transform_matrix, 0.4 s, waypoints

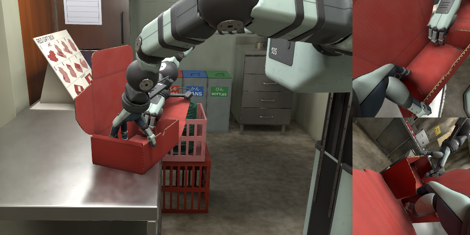R 441 -159 869, 18 3 -98, 41 90 11, 0, tips 12 35 103, 17 45 105, 3 43 104, -10 41 101. L 483 17 910, -31 -3 -95, -76 61 23, 81, tips 13 9 103, 17 -88 104, 4 -92 104, -11 -90 101. Base. Camera 499 829 1244, -13 -94 -31, -99 13 2
right matrix: -0.892 0.413 0.182 0.441 0.425 0.904 0.033 -0.159 -0.151 0.106 -0.983 0.869; gripper: 0.000; thumb: 0.012 0.035 0.103; index: 0.017 0.045 0.105; middle: 0.003 0.043 0.104; ring: -0.010 0.041 0.101
left matrix: -0.574 -0.758 -0.311 0.483 -0.791 0.611 -0.031 0.017 0.214 0.228 -0.950 0.910; gripper: 0.081; thumb: 0.013 0.009 0.103; index: 0.017 -0.088 0.104; middle: 0.004 -0.092 0.104; ring: -0.011 -0.090 0.101
base: 0.000 0.000 0.000

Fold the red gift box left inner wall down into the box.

right matrix: -0.896 0.412 0.163 0.439 0.421 0.907 0.022 -0.163 -0.139 0.088 -0.986 0.856; thumb: 0.017 0.065 0.086; index: 0.016 0.025 0.096; middle: 0.004 0.035 0.100; ring: -0.010 0.038 0.100
left matrix: -0.649 -0.667 -0.366 0.484 -0.741 0.662 0.107 0.026 0.171 0.340 -0.925 0.912; thumb: 0.012 0.020 0.098; index: 0.017 -0.099 0.099; middle: 0.004 -0.099 0.100; ring: -0.013 -0.096 0.098
